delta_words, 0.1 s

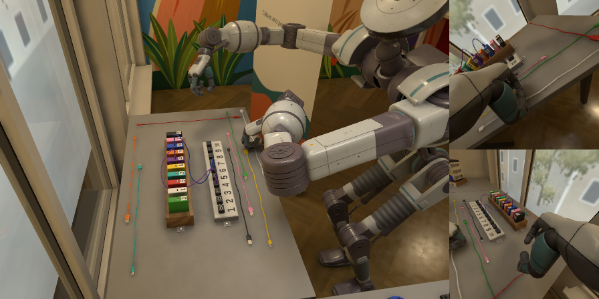R -83 733 1332, 23 92 -30, -72 -5 -70, 10, tips 24 37 133, 26 80 135, 9 54 93. L 127 877 1130, 0 100 -1, 100 0 7, 0, tips 24 -49 134, 28 -65 136, 9 -54 90. Base. Camera 880, 0 61 79, 100 0 0

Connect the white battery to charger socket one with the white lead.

R right 0t500499500i500501500m500501500 L left 4 up 35 away 6 cw 3t501490494i502510494m500500496 B500500500
